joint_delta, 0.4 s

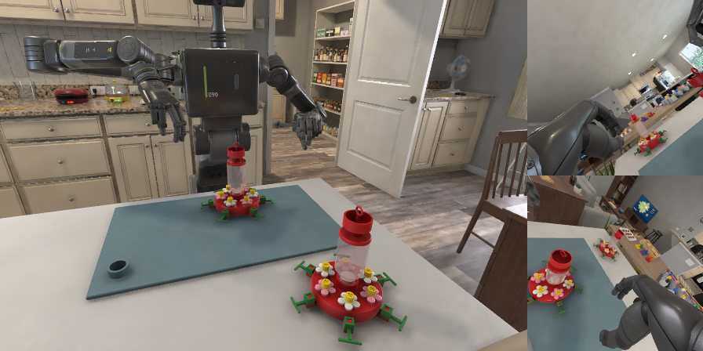R joints 111 69 -101 130 78 -61 38, 392 -205 267, 0 0 -100, 88 47 0, 65, tips 15 7 124, 24 87 125, 6 87 125, -10 40 66, -21 39 60. L joints -28 49 -6 141 -49 -22 86, 374 206 203, 80 -26 -54, -52 15 -84, 4, tips 15 -37 125, 24 -56 125, 6 -56 125, -10 -40 66, -21 -39 59. Torso joints 327. Base. Camera 1160 -195 462, -87 29 -39, 31 95 2

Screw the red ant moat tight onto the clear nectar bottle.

R478522493490505528441501t500500500i500500500m500501500r500500500l500500500 L489482509492482517505501t500500500i500499501m500500500r500500499l500500500 B500500500
